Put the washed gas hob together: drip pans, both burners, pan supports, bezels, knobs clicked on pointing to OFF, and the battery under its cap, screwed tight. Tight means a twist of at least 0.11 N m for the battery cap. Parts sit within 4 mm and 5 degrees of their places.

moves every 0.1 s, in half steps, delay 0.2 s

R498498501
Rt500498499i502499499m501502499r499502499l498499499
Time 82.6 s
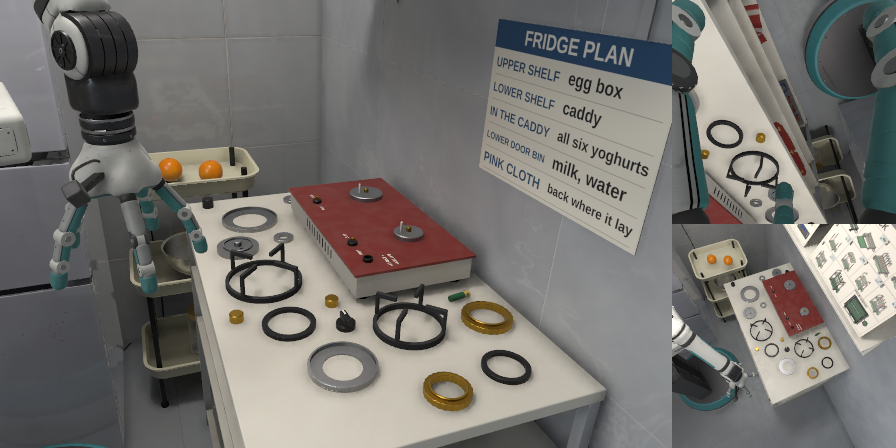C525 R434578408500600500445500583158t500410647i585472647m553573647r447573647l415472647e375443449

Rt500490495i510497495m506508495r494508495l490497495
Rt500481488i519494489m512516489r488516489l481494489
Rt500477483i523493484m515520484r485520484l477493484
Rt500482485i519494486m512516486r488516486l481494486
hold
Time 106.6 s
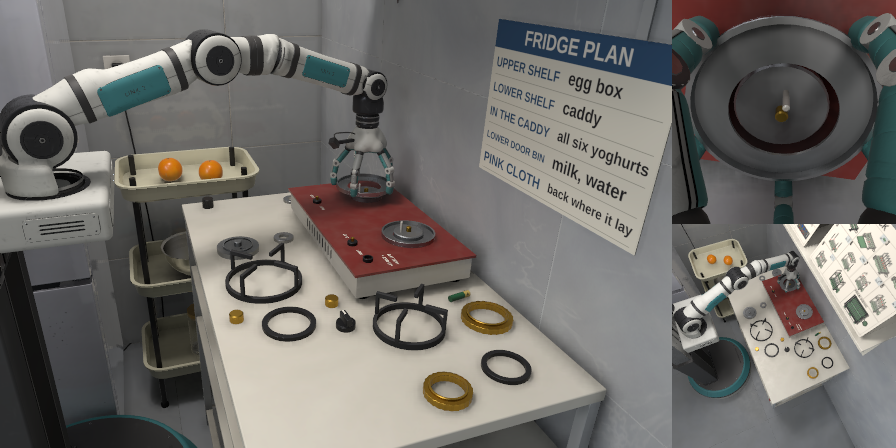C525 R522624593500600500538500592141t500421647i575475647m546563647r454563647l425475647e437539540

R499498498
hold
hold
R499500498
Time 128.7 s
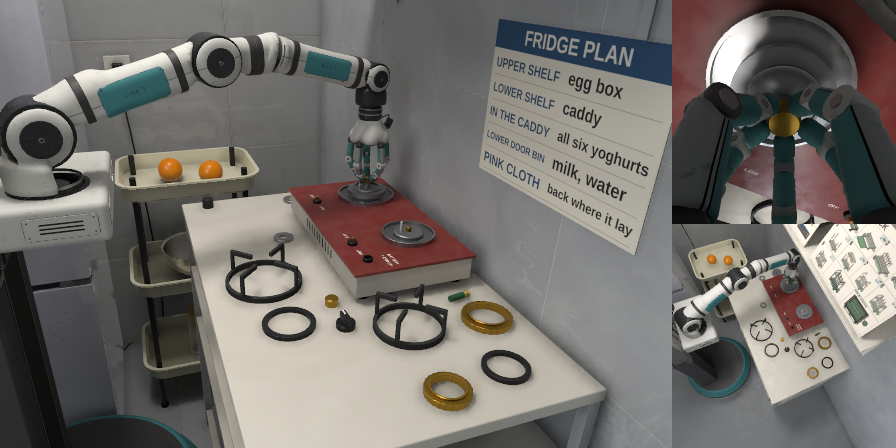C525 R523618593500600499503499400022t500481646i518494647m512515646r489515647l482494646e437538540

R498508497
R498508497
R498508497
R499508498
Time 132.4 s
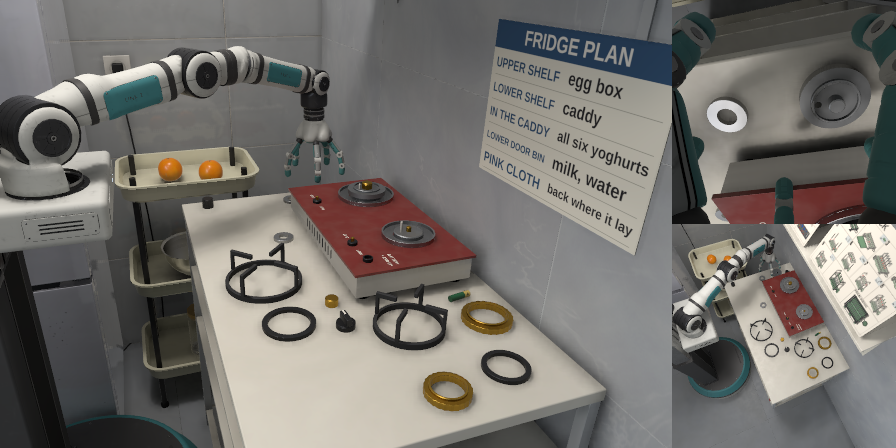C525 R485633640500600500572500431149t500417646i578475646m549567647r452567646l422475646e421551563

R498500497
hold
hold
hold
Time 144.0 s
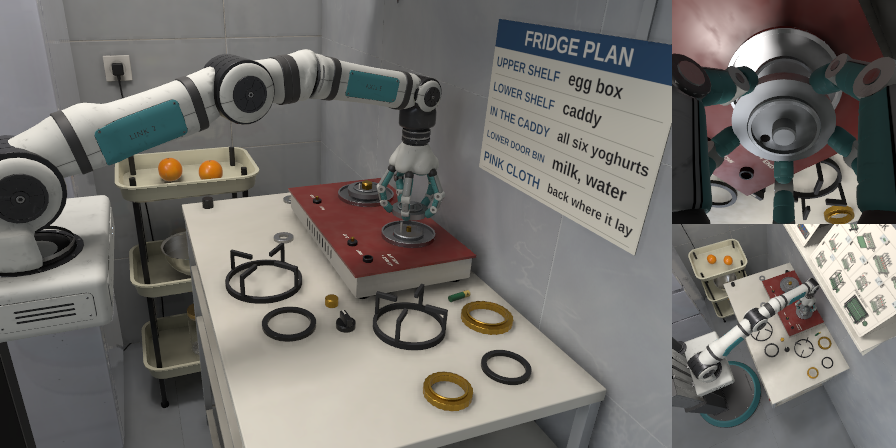C525 R543616535500600500532500405073t500456646i541487646m526536646r473537646l457486646e460540478

R498506497
hold
hold
hold
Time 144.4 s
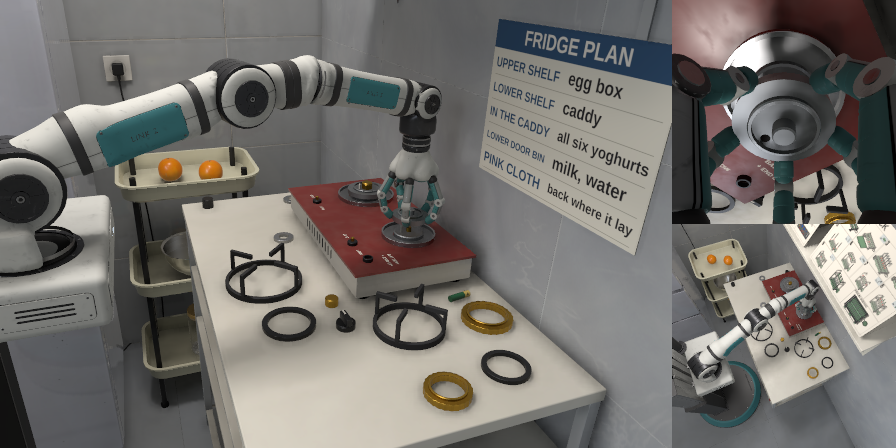C525 R544618535500600500532500405073t500456646i541487646m526536646r473537646l457486646e460541478

R499498498
R499502498
R498506497500502500500t500515496i480509493m486481492l522509493
R496508498
R496508498
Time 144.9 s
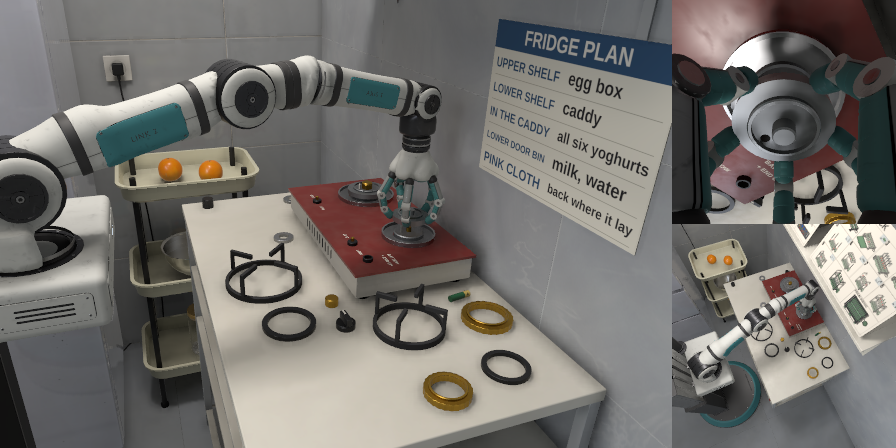C525 R544619535500600500532500405073t500456646i541487646m526536646r473537646l457486646e460542478

R498508497
R498508497
R498508497
R498508497
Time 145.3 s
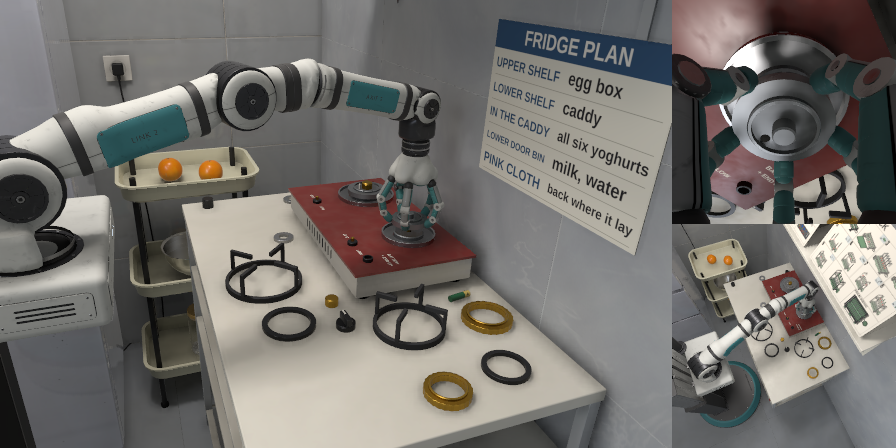C525 R544622535500600500531500405073t500456646i541487646m526536646r473537646l457487646e460543478

R498508497
R498506497
R498506497
R498508497
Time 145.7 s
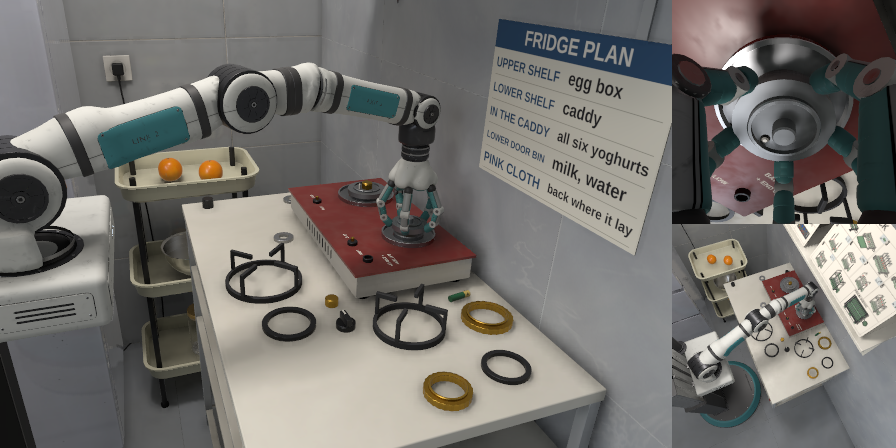C525 R544624535500600500531500405073t500456646i541487646m526536646r473537646l457487646e460544478

R498508497
R498504497
hold
hold
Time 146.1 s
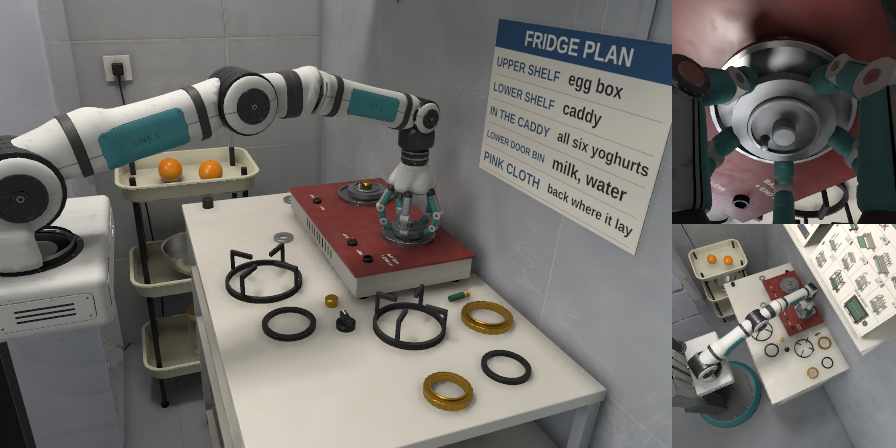C525 R544626535500600500531500405073t500456646i541487646m526536646r473537646l457486646e460545478

Rt500509498i489505497m492489497r508488497l512505497
R498498497t500501500i499501500m499499500r501499500l501500500
Rt500499500i501500500m500501500r500501500l499500500
hold
Rt500499500m501500500r500500499
R499494498i501500500r499500500l499500500
R498482497t500496500i504499500m503503500r497503500l496499500
R495468496t500493500i508497500m504505500r496505500l493498500
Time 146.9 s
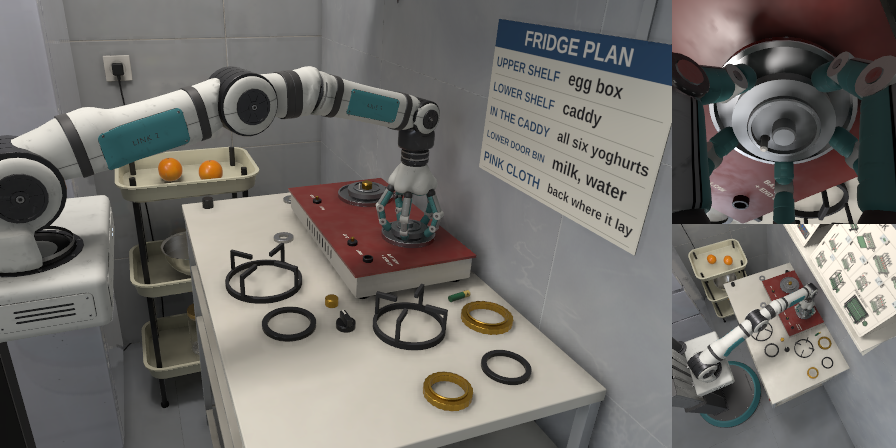C525 R544626535500600500531500405078t500454646i543486646m527538646r472539646l455486646e460545478

R483464485501498497500t500494500i506498500m503505500l495498500
R471468473501496494500r499502500
R465470467500494493500t500502500i499500500m499499500r501499500l502500500
R458478460500492493500t500506500i495502500m496495500r504496500l505501500
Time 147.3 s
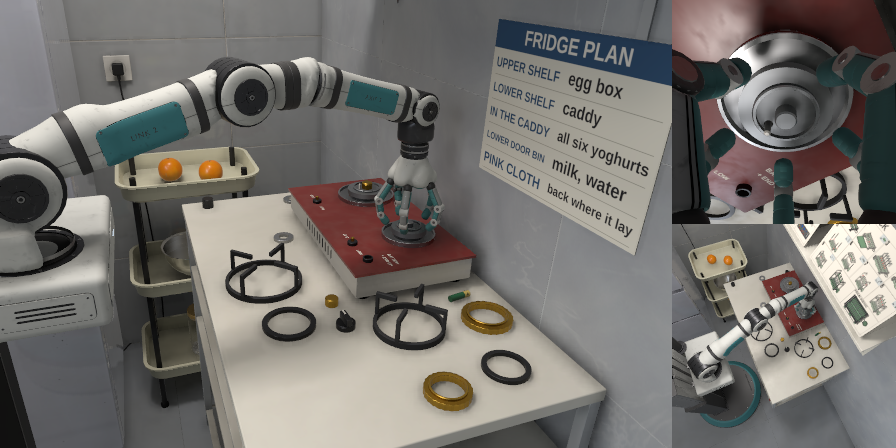C525 R541621533501600500532500405089t500448646i549484646m531542646r468543646l450484646e457532476

R450486454500490493500t500509500i491503500m494492500r505493500l509503500
R445488447499490491500t500511500i489503500m493491500r507491500l510503500
R437490441498488489500t500511500i489503500m493491500r507491500l511504500
R427494433497486488500t500511500i489503500m493490500r507491500l511504500
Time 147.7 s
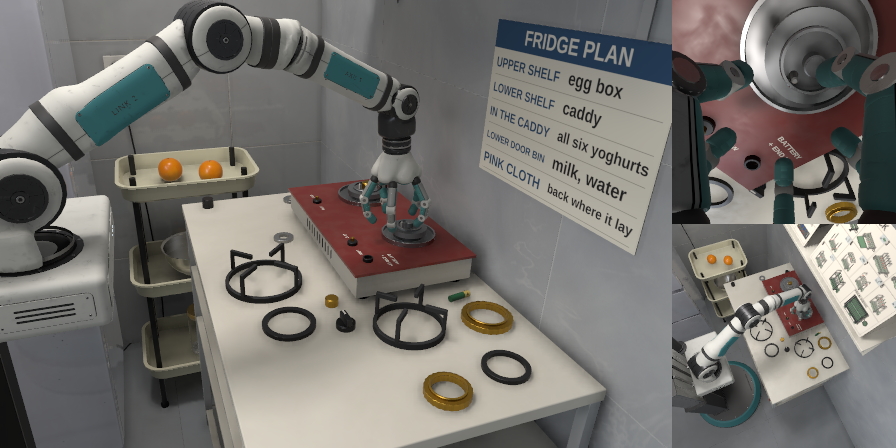C525 R532617524508600501538498408077t500455647i544486646m527537647r472539646l455486646e448512470

R421498427497486488500t500511500i490504500m493490500r506491500l511504500
R420500425497486488500i490504500m494491500r506491500l511503500
R419504423497486488500t500505500i496501500m497496500r505492500l504501500
R417510424496486486500t500504500i496501500m498497500r503497500l505501500
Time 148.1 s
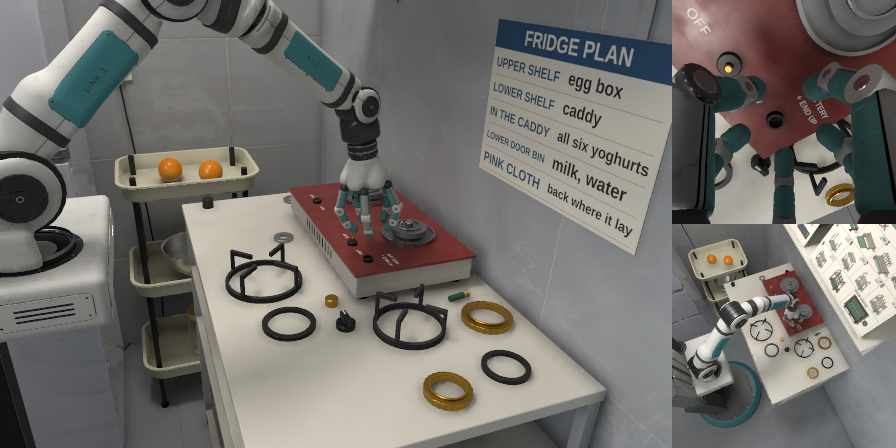C525 R516616510518598500547492412050t500468647i532490646m519526647r480528646l468490646e434494461

R421520427494486487500t500501500i499500500r501500500l501500500
R426532431495486489500t500505498i492503497m495493497r504495497l508503497
R446536449497490492500t500501500i499500500m499499500r501499500l501501500
R471536473498496497500t500503499i497501499m497497499r502497499l504501499
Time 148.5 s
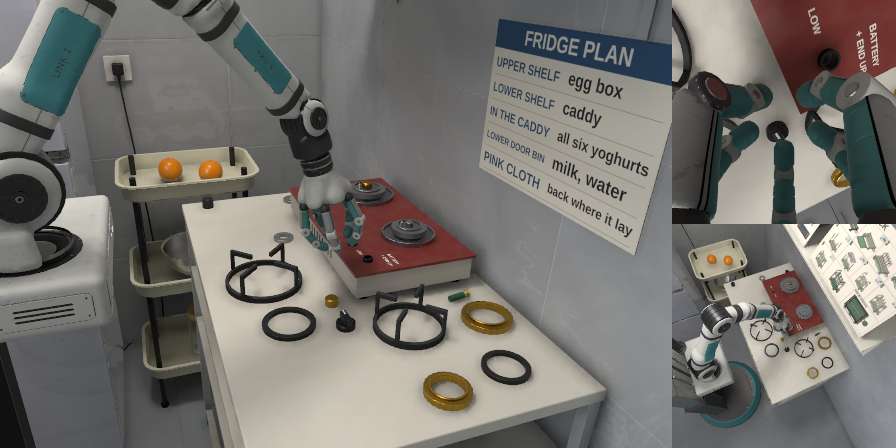C525 R499619494528596500555484418040t500472647i527491646m516522647r483524646l473491646e422485453

R489524490t500498501i503499501m502502501r498502501l497499501
Ri501500501m502502501r499501501l499499501
R498500497m502502501r499501501
Rr500500501
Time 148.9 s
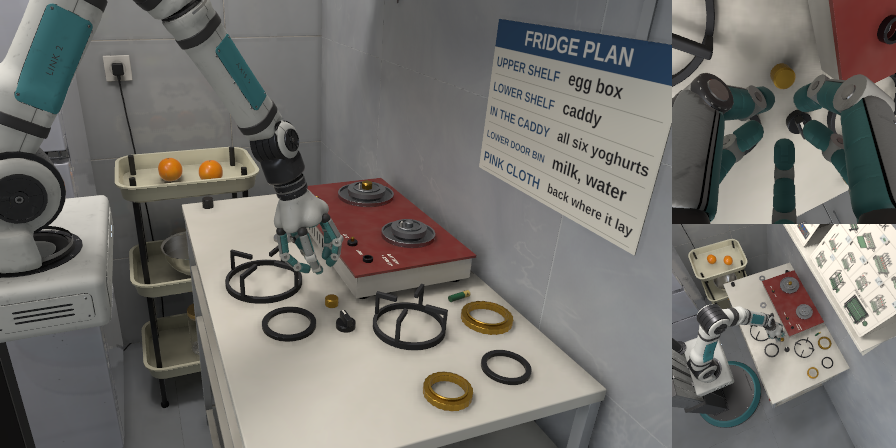C525 R493626489531595500557481420035t500474646i525492646m515520646r485522646l475492646e422486453

hold
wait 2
R502498499
hold
hold
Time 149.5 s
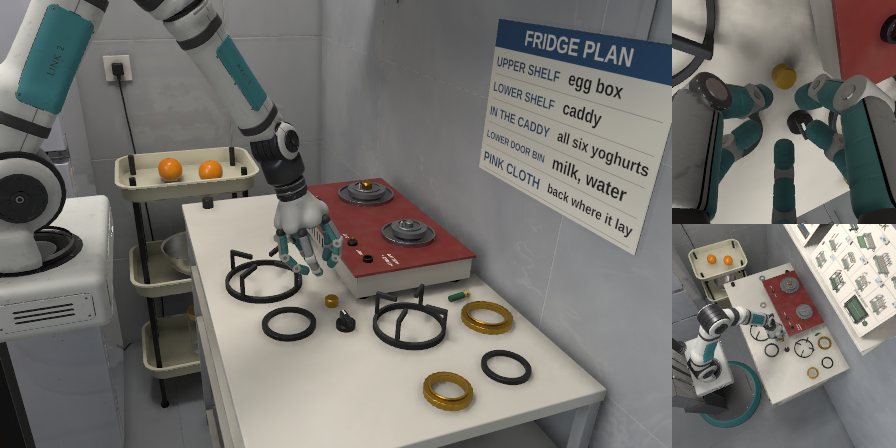C525 R493626489531595500557481420038t500473646i526492646m516521647r484522647l474491647e423486453

R510502496
R519506497
R522514498499498498500
R521522499
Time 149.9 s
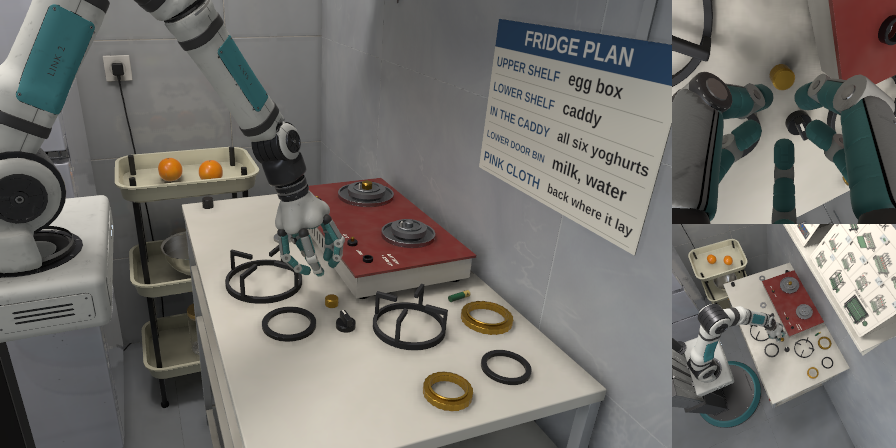C525 R495626489531595500558481420038t500473646i526492646m516521647r484522647l474491647e424487454

R513528499
R508530497
R502530496
R501532497
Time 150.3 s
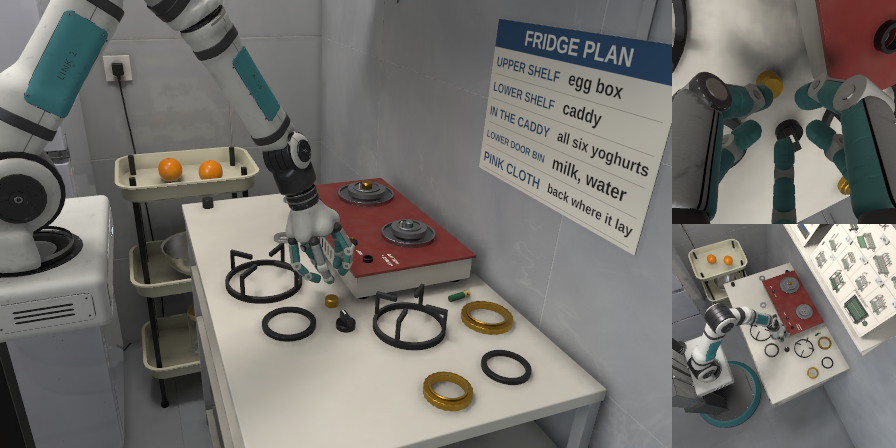C525 R499632489531595499558480421038t500473646i526492646m516521647r484522647l474491647e430491457

R499532498
R499530498
R498526497
R498522497
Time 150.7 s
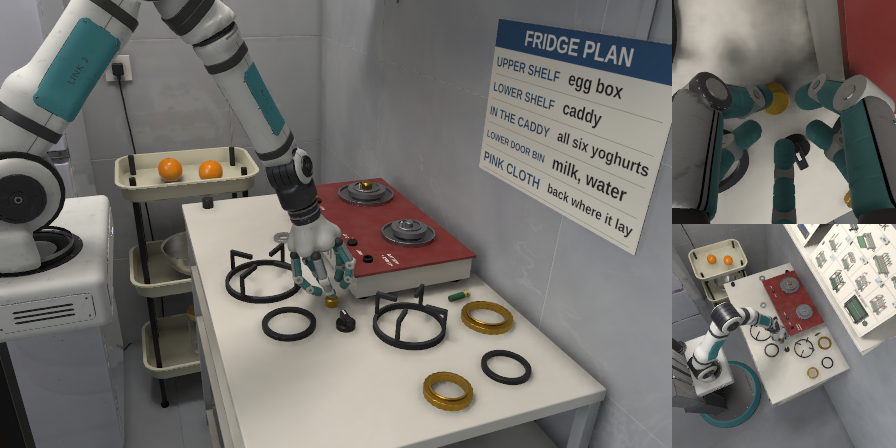C525 R499640489531595499558480421038t500473646i526492646m516521647r484522647l474491647e434494460

R496516498
R495512496t500501500i499500500m499499500r501498500l502501500
R492506495501500502500t500505500i496501500m497497500r503496500l504502500
R491500494501500506500t500503499i496501498m497496498r503496498l504502498
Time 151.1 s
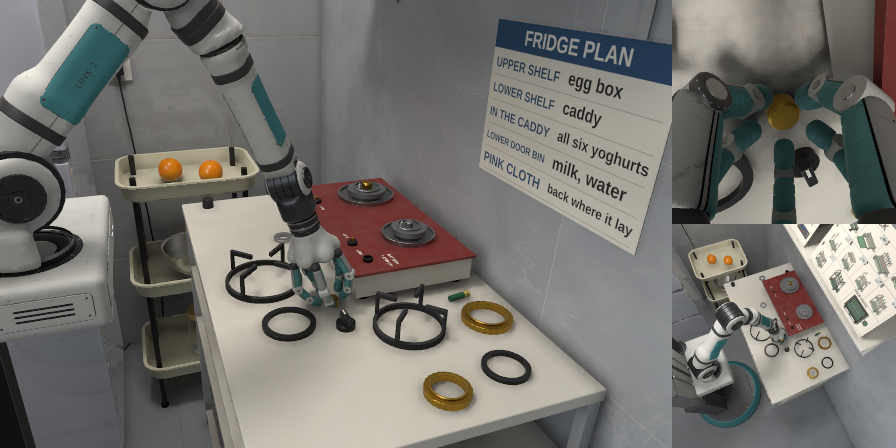C525 R499645489531595499558480421038t500473646i526492646m516521647r484522647l474491647e437497461

R494500494500500512500t500507497i490503496m494491495r506491495l509503496
R497500495499500517500t500507497i489504495m493490495r507491495l511503495
R494498494499502522500t500503499i495502498m497495498r503496498l505501498
R491498494500502526500
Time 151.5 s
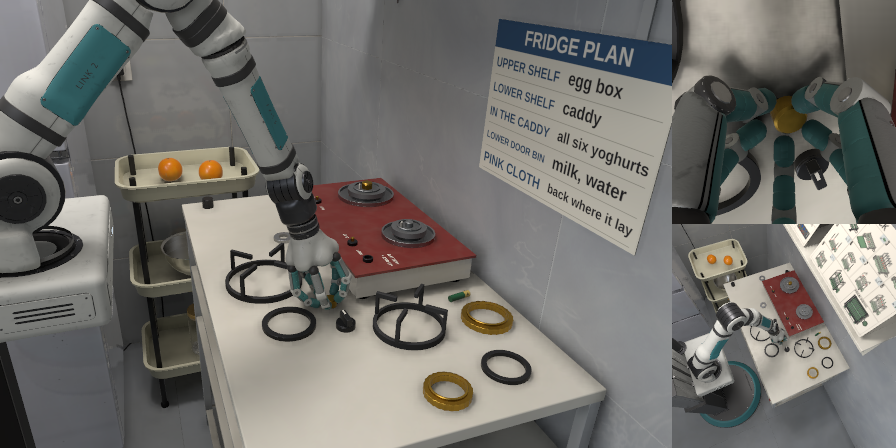C525 R497645488525597500559484421025t500478645i520493644m512516644r488516644l481494644e438497460

R491500494500500531500l501501500
R493502497502500525500
R493502497501500516500
hold
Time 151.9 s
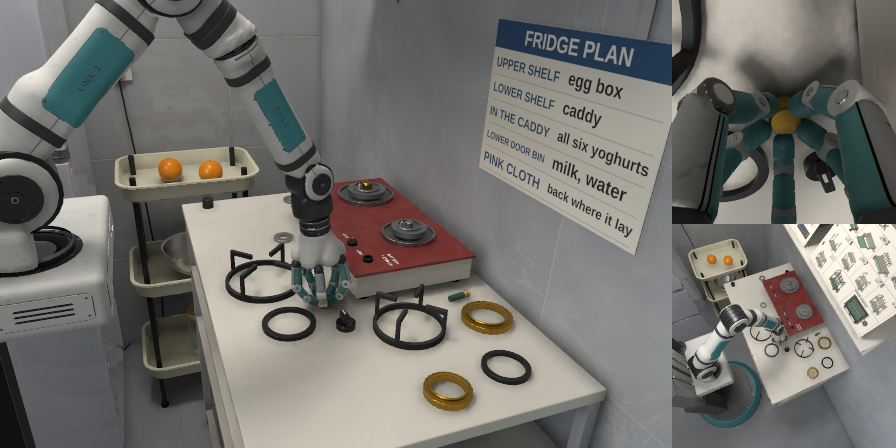C525 R496645488506600500560496420022t500480645i519494644m511515644r489514644l483494644e441499459

R497504495499500503500
R498504497
Rm499499500
hold
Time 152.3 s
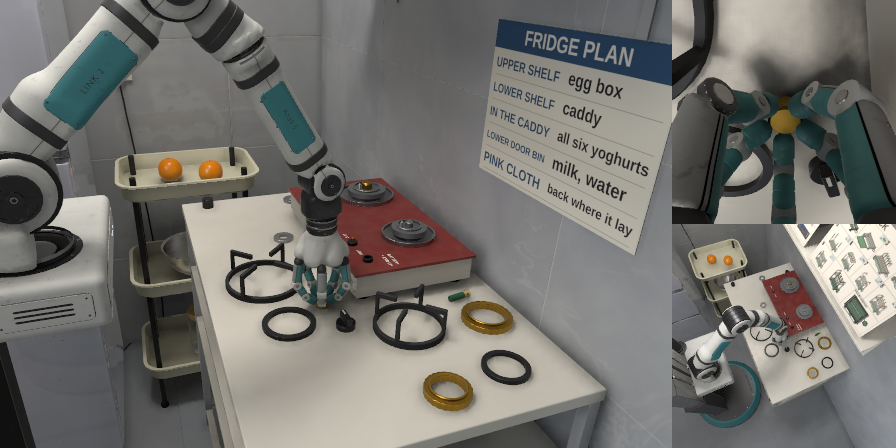C525 R495645488501600500560500420021t500480645i519493644m510514643r489514644l483494644e442500459

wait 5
Rm500498500
hold
hold
R498488497
R499466498
R504434502500498500500t500502500i497501500m498498500r501498500l502501499
R511410510500494500500t500503499i497501499m498498499r502497499l503501498
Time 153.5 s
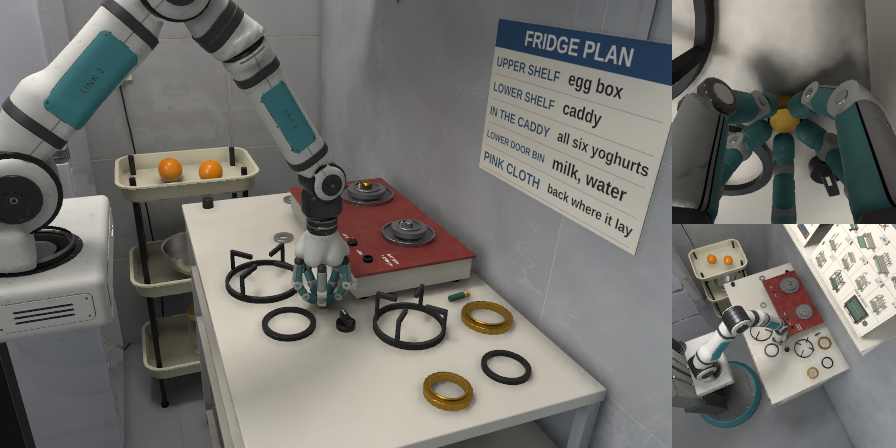C525 R495643488500600500560500420020t500480645i517494643m510513644r490514643l483495644e440498458

R522406519500490500500t500499502i504499503m502503503r498503503l498499503
R517444515t500501502i502499503m501501503r499501503l499499503
R508484505m500501503
Rt500504501i498501502m498498501r501498502l503501501
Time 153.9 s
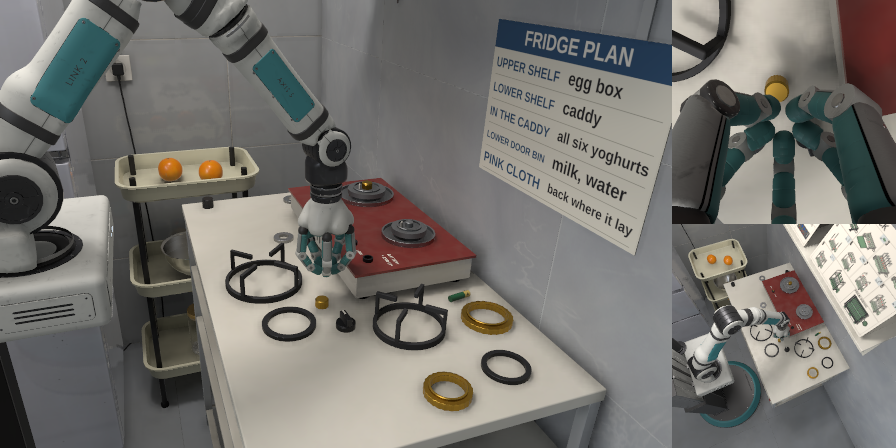C525 R499625491501600500564500423019t500481645i517495644m510513645r490513644l484495645e434492455

R498498497t500504500i496501500m497496500r502497500l504501500
Rt500505500i496502500m497496500r503496500l504502500
Rt500505500i495502500m497496500r503496500l505502500
Rt500505500i495502500m497496500r503496500l505502500
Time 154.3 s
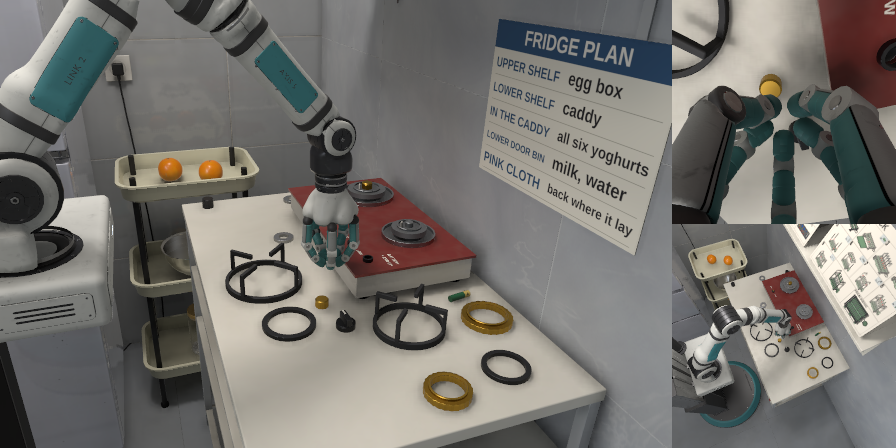C525 R499625492500600500564500423015t500484647i516495647m509512647r491512647l486495647e434492455

Rt500505500i495501500m497495500r503496500l505501500
Rt500505500i494502500m496495501r504495500l506502500
Rt500506499i494502499m495493501r505494500l507502501
Rt500507499i492503501r505493501l508503501
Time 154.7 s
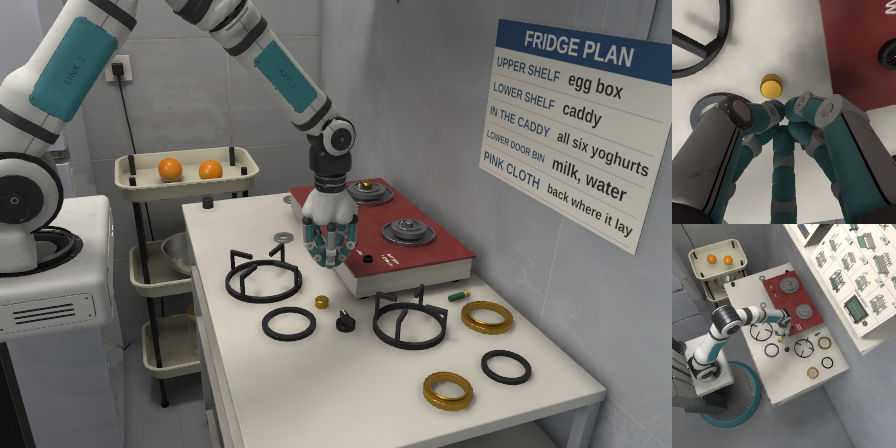C525 R499625492500600500564500423006t500489647i512496648m506509648r493510648l489496648e434492455

Rt500505498i491503499m495493497r506492498l509503498
Rt500507496i490503494m492489494r507490494l512503494
Rt500508496m493490495r508489495l512503495
Ri490503493m493490495l511504495
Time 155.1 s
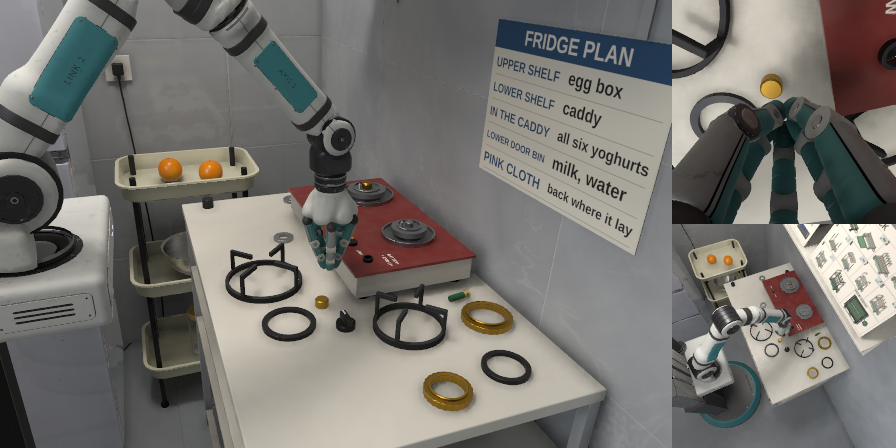C525 R499625492500600500564500423004t500490649i510497651m506508651r494509652l491497652e434492455

R493502493t500505497i494502495m495493496r505492496l508503496
R486510485t500494498i504499497m502503498r499501497l497499497
R482522483t500484499i514496498m510513497r492511496l482495499
R486536485t500482498i516496498m512516496r489515496l479494497
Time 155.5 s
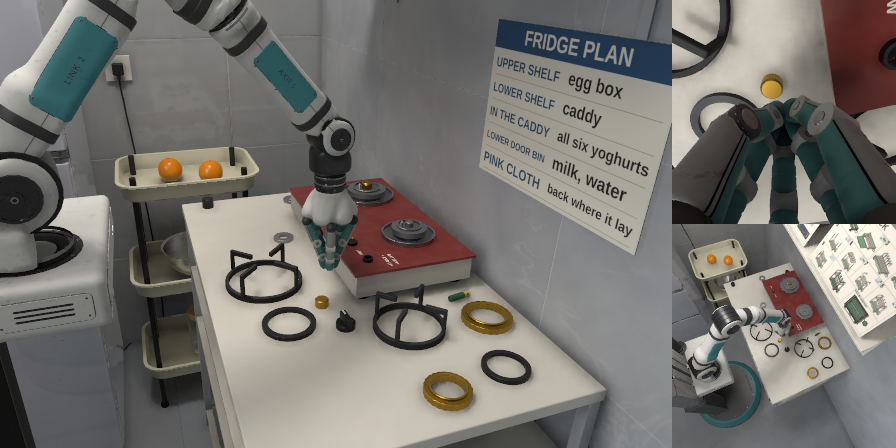C525 R498625491500600500564500423003t500490648i511496649m506507651r494509652l491497651e433492455

R491546489m510514497r491512497l484496496
R496548493t500494499i507498500
R498546497
R499542498m500501500
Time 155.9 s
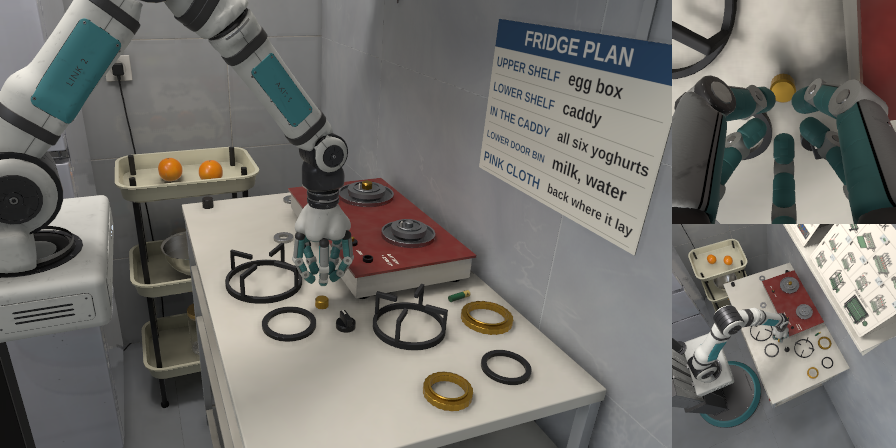C525 R495634488500600500564500423036t500473646i525492646m516520647r485520647l474492648e437495456

R499536498l500499500
R499528498r501499500
R498518497t500503500i496501500m497497500r503496500l504501500
R499508498t500504500i495501500m497496500l505501500
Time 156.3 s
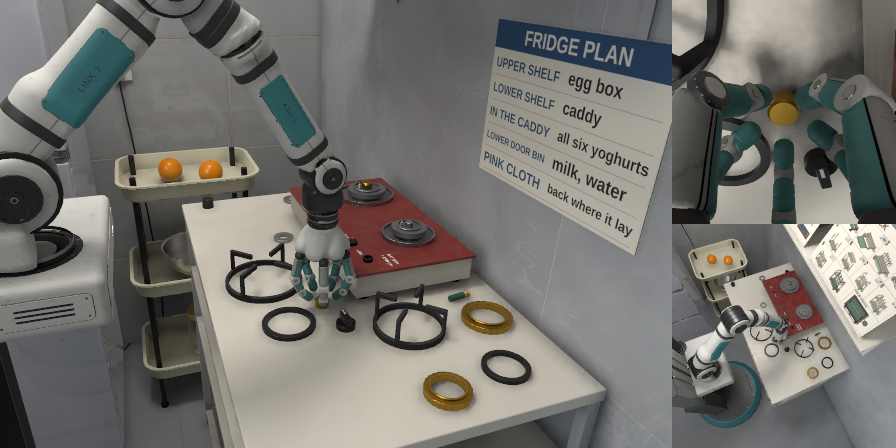C525 R495644488500600500564500423039t500472646i526492647m517522647r484522647l473492647e442500459

Rm497496500r503495500
Rt500504501i495501500m497495500r503495500l505502500
Rt500504501i495501500m497496500r503495500l505502500
Rt500504500i495502500m497495500r504495500l505502500
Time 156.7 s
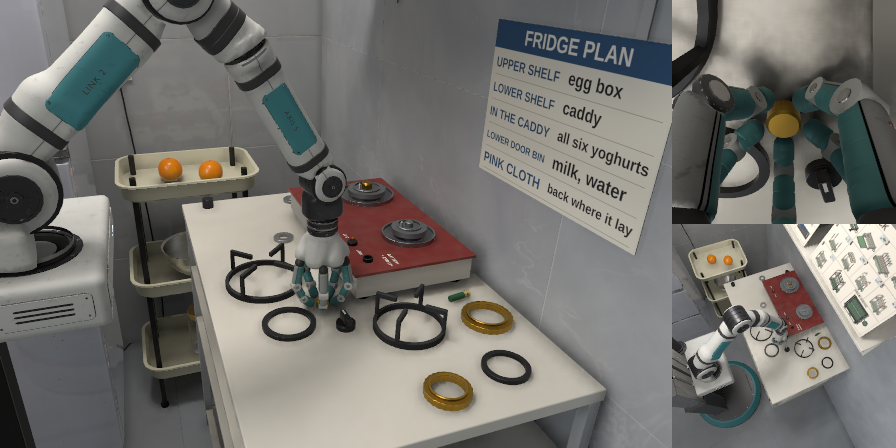C525 R495646488500600500564500423030t500476646i522493647m514519647r487518647l477492647e443500459

Rt500506500i497501500m496495500r501499500l505502500
Rt500503498i496501498m497497498r503496497l504501498
Rt500507497i490503495m494492495r507491494l509503495
Rt500511493i485505491m491487490r510486490l515504491
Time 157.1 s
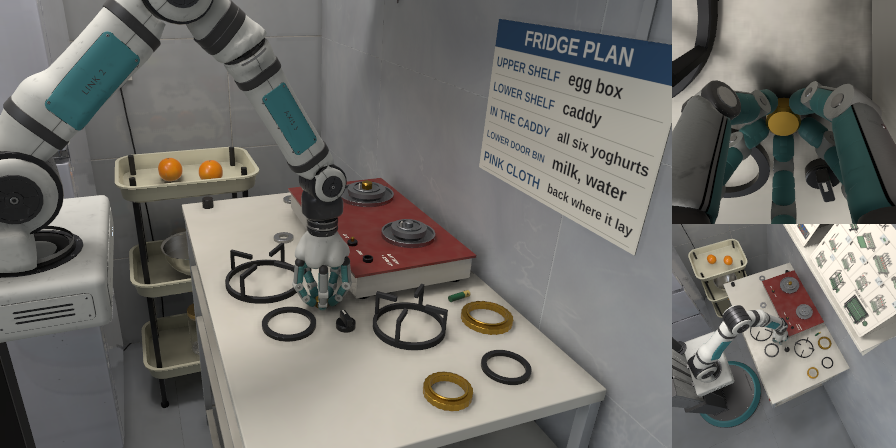C525 R495645488501600500564500423024t500479648i520493648m512516648r488516648l481494648e442500459

Rt500512494i484505491r511486491l515505491
R499488498m491487491r510487491
R499474498
R503448501501498502500
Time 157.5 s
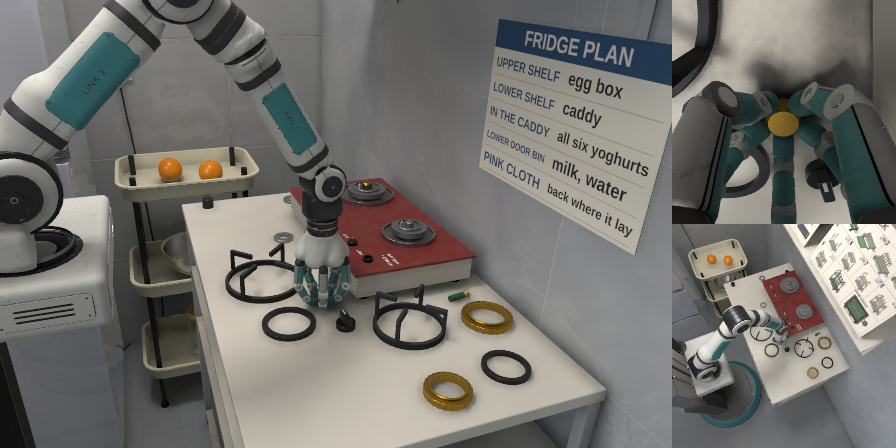C525 R495645488500600500564500423022t500480647i519494647m511515646r489514647l482494646e442500459

R510422508
R521410518500494500500
R532412529500488500500
R545424542500486500500
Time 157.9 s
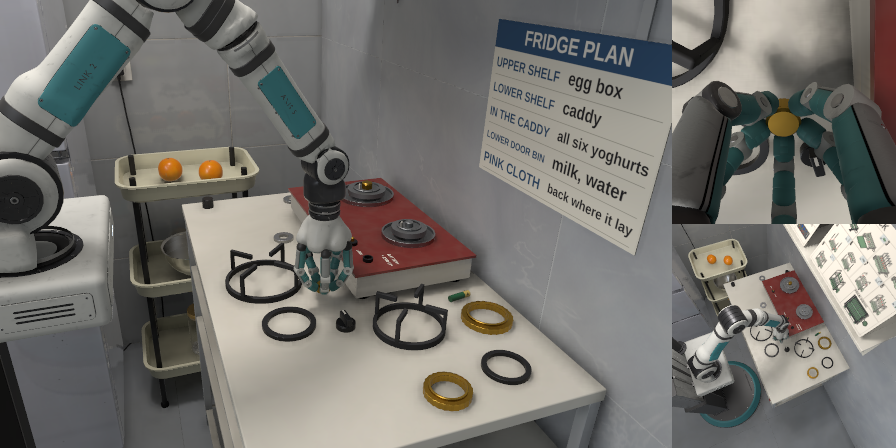C525 R497632490500600500565500424022t500480647i519494647m511515646r490514647l482494646e436494456

R556438552500482500500
R564458561500480500500
R568472566500478500500
R570484567500478500500
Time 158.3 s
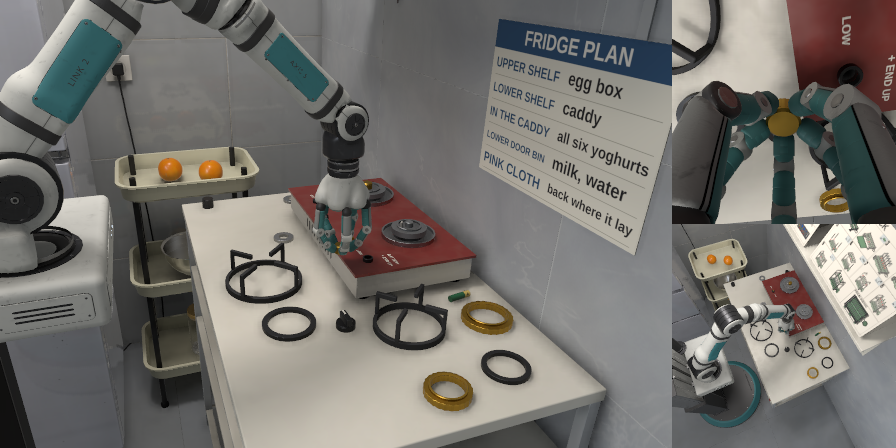C525 R508617500500600500574500433022t500480647i519494647m511515646r490514647l482494646e438496459

R571492569500478500500
R571498569502476499500m492487492r508487492l514504492
R573500567502476499500
R566502560502480499500
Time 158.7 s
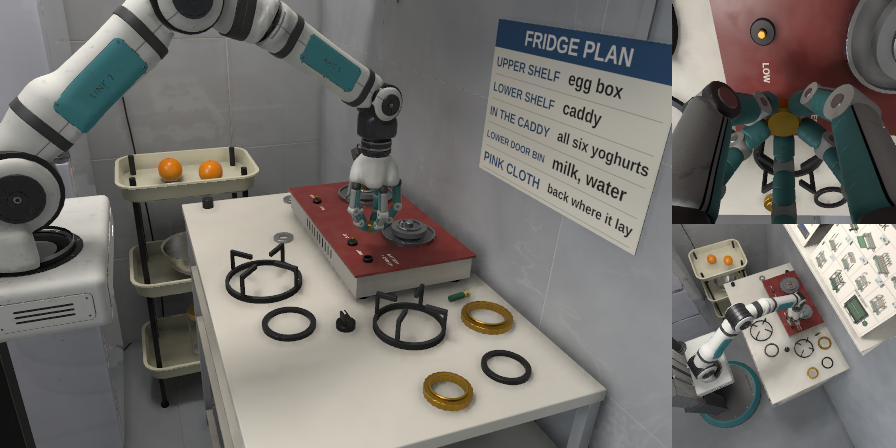C525 R524614516499600499585500447022t500480647i519494647m511515646r490514647l482494646e448510468

R556504552502484499500
R548502546502486499500
R537504536502488499500
R528508525502490499500
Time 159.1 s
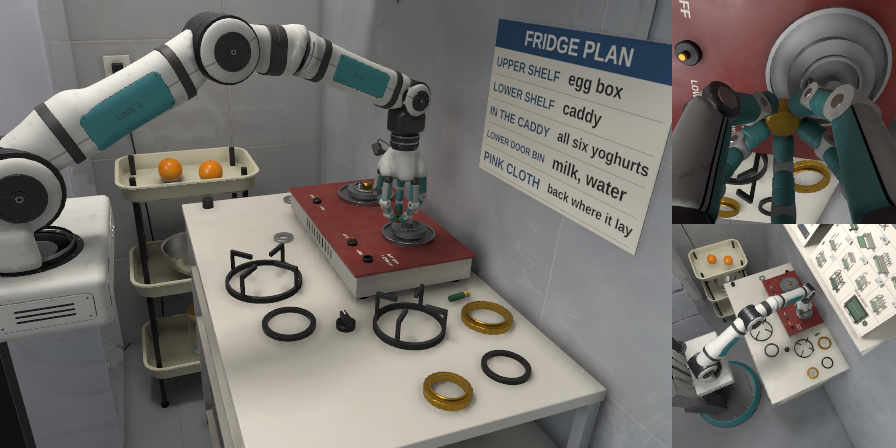C525 R539615529499600499592501460022t500480647i519494647m511515646r489514647l482494646e457531475

R515506512
hold
R499496498501500497500
Rm493486492
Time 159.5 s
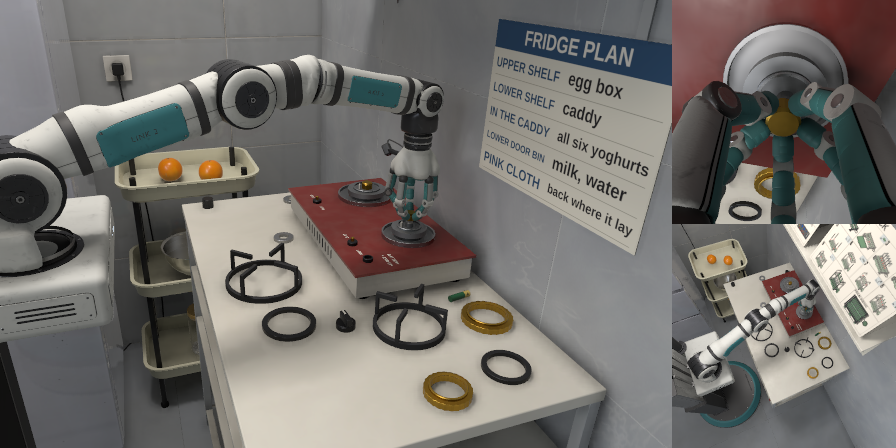C525 R544617534499600500594501466022t500480647i519494647m511515646r489514647l482494646e460542477

hold
R498500497
R498504497
R498508497
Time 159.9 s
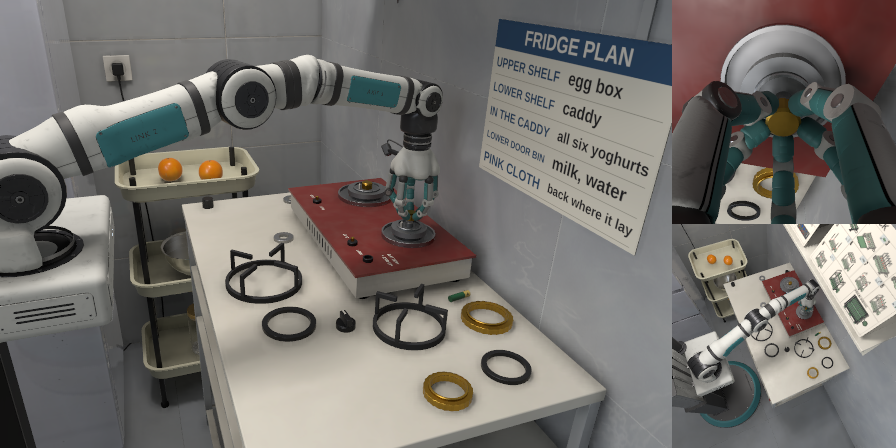C525 R544617534500600500594500466022t500480647i519494647m511514647r489514647l482494646e460542478

R498510497
R498510497
R498508497
R498508497
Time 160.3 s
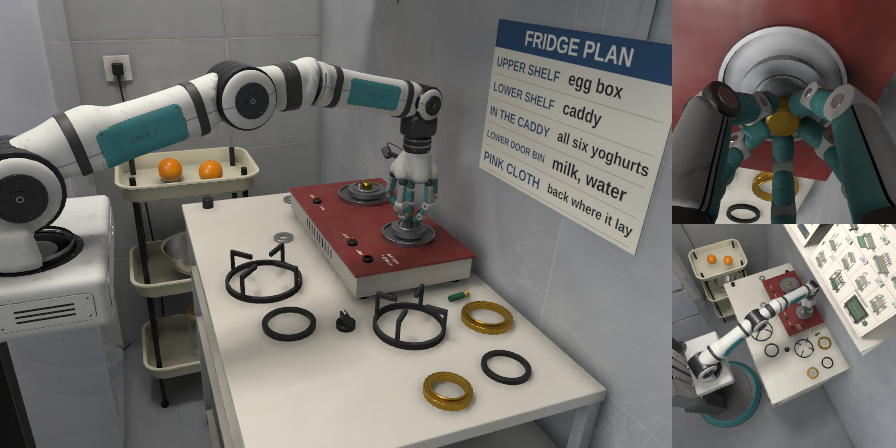C525 R544620534500600500594500466022t500480647i519494647m511514647r489514647l482494646e460543478

R498508497
R498506497
Ri484504491m492487491r509488492
hold
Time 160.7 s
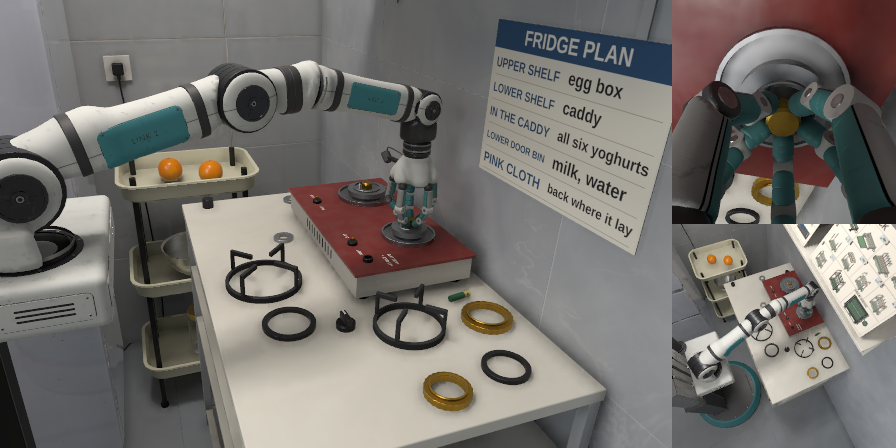C525 R544622534500600500594500466022t500480647i519494647m511514647r489514647l482494646e460543478

hold
hold
Rt500510495i486504492m493489493r508489493l513504493
R496496498t500505498i493502497m497495497r504495497l506502497
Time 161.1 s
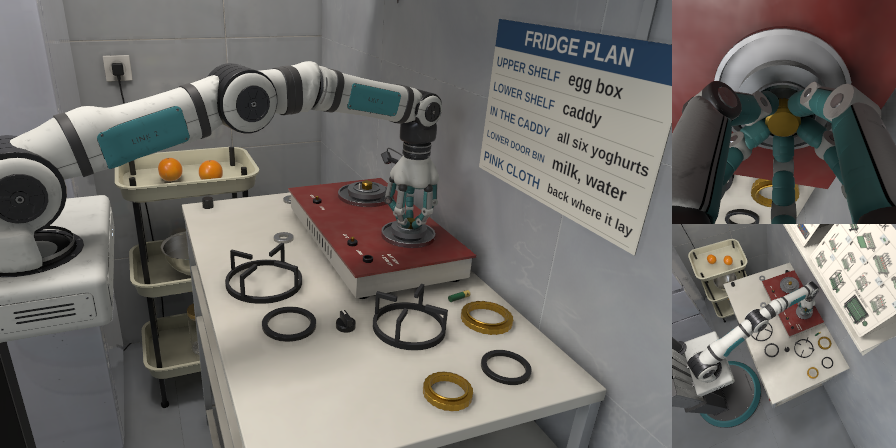C525 R544622534500600500594500466022t500480647i519494646m511514646r489514647l482494646e460543478

Rt500499500i499500500m500499500r499500500l500500501
Ri501500500m501500500l499500500
Rt500499500m501500500r499500500
R498496497t500501499i499500499m499499499r501499499l501500499
R498482497t500500499i500500499m500500499r500500499l500500499
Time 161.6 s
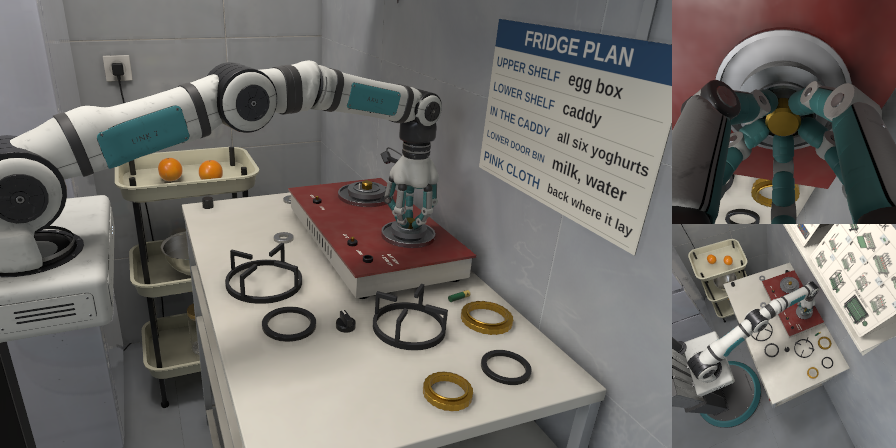C525 R544622534500600500594500466025t500478647i520493647m512516647r488515647l480494647e460543478

R500468493t500496499i503499499m502503499r498503499l497499499
R500462469t500492499i508498499m505508499r494509499l492497499
R501464441t500489500i511497500m507511500r493511500l489496500
R502470413t500489501i512497501m507511501r493511501l488496501
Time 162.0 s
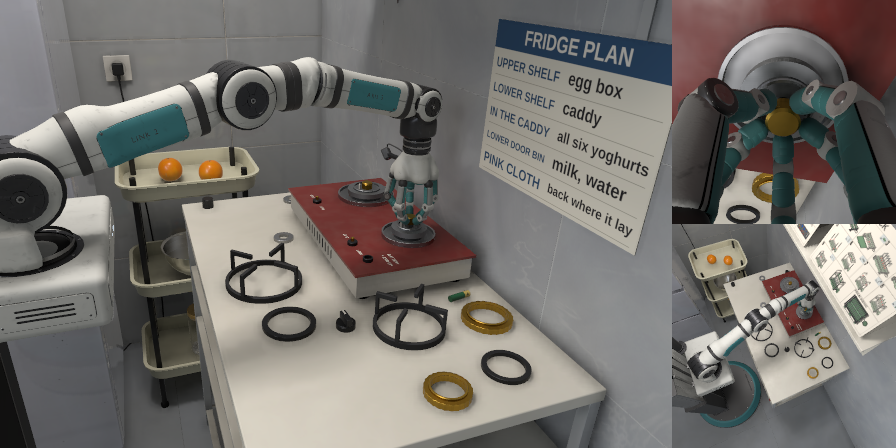C525 R544618533500600500594500466028t500476646i522493646m513517646r487516646l479493646e460538476

R503482396t500490501i511496501m507510501r493510501l489496501
R504488389t500490500i511496500m507509500r493509500l489497500
R504492389t500489500i511496500m507510500r493510500l489497500
R504494389t500489500i511496500m507510500r493510500l488497500
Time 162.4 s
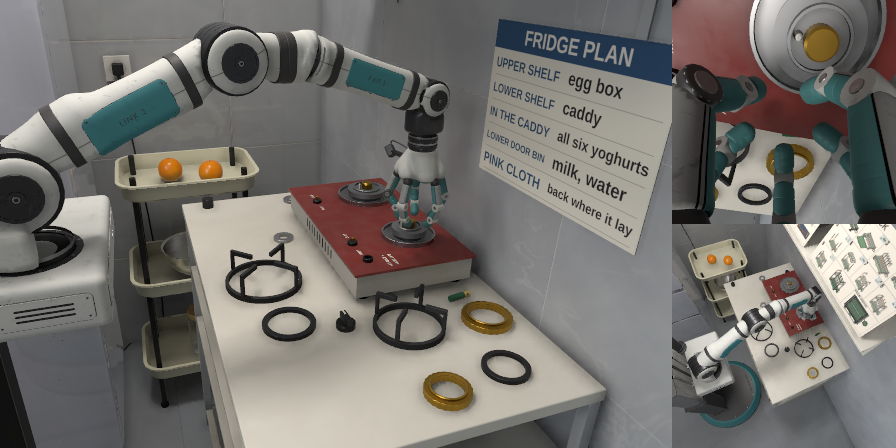C525 R545613514500600500594500466057t500463647i534489647m521529647r479529647l466489647e458521465

R504496389t500489500i511497500m507510500r493510500l488496500
R505498391t500493500l492497500
R503498392
R502498390
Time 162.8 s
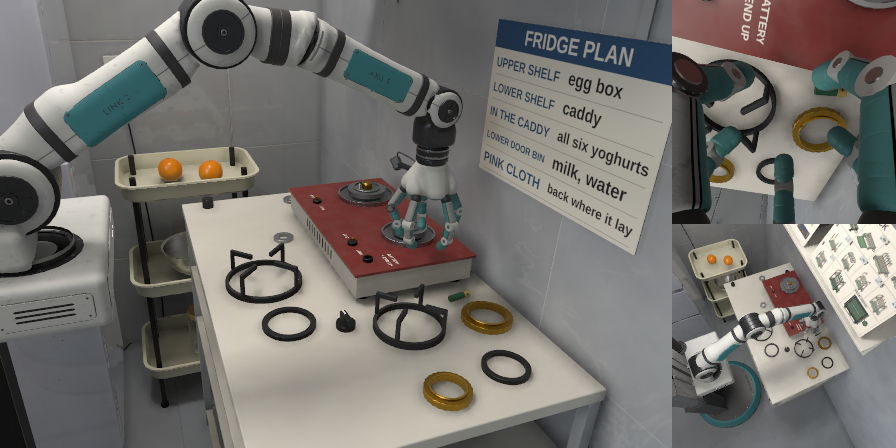C525 R545612489500600500594500466083t500449647i547485647m529540646r471540647l453485647e456512454

R504498389
R504500389
R505504391500500500500
R505510391
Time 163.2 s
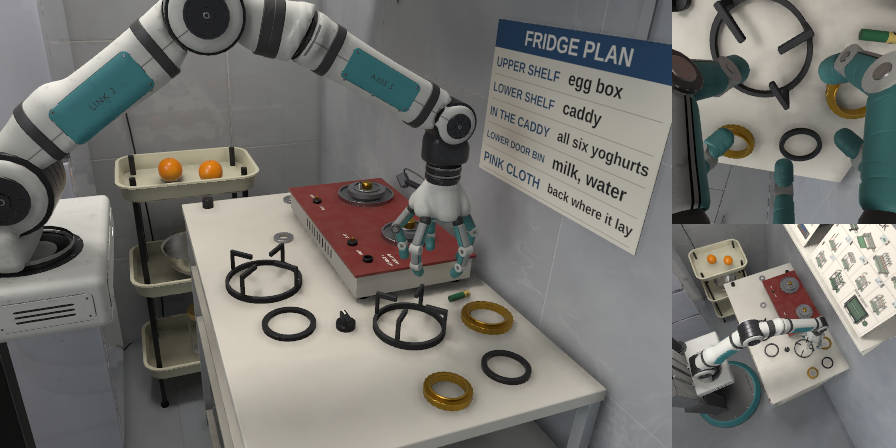C525 R546612465500600500594500466089t500447647i550484646m531542646r469542647l450484647e455507443

R503518392
R502532397
R504546405
R503564422
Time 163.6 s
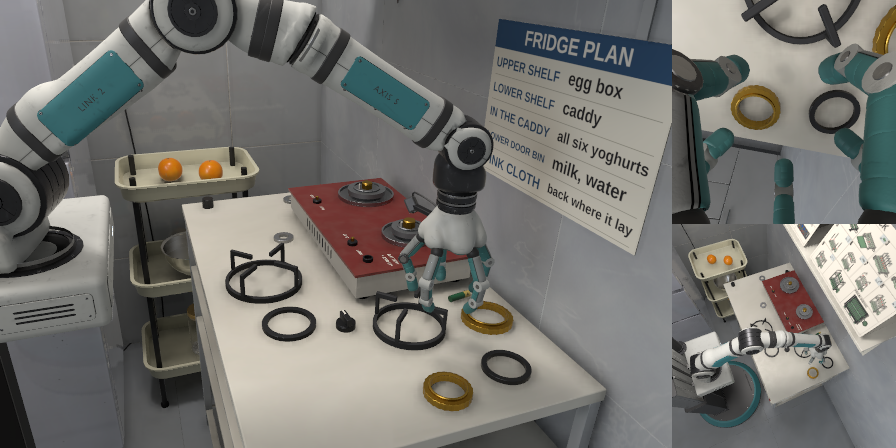C525 R547616441500600501594500466089t500447647i550484646m531542646r469542647l450484647e457507433

R500576443
R500564469
R498542489
R498520497
